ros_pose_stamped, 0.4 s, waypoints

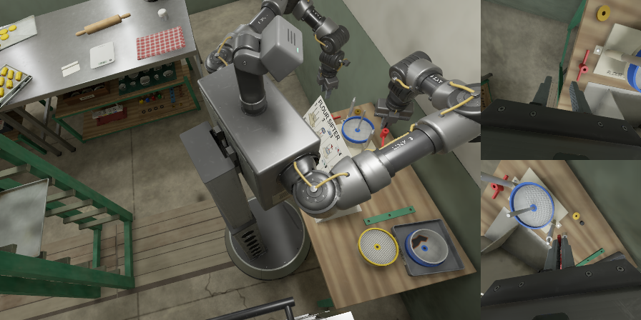R 528 -90 236, 0 0 -100, 71 -71 0, 5. L 511 229 133, 0 0 -100, -26 -97 0, 36. Base. Camera -109 -432 1154, 10 48 -87, 87 -46 -15
right_pose: {position: {x: 0.5284, y: -0.0904, z: 0.2357}, orientation: {x: 0.923, y: 0.384, z: 0.000, w: 0.000}}
right_gripper: {position: 0.0047}
left_pose: {position: {x: 0.5115, y: 0.2288, z: 0.1328}, orientation: {x: -0.991, y: 0.131, z: 0.001, w: 0.000}}
left_gripper: {position: 0.0357}
base: {forward: 0.0000, left: 0.0000, turn_left: 0.000}

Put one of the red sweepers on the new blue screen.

right_pose: {position: {x: 0.5470, y: 0.0332, z: 0.2530}, orientation: {x: 0.900, y: 0.435, z: 0.003, w: 0.000}}
right_gripper: {position: 0.0000}
left_pose: {position: {x: 0.5114, y: 0.2289, z: 0.1326}, orientation: {x: -0.991, y: 0.131, z: 0.001, w: 0.000}}
base: {forward: -0.0002, left: 0.0000, turn_left: 0.000}
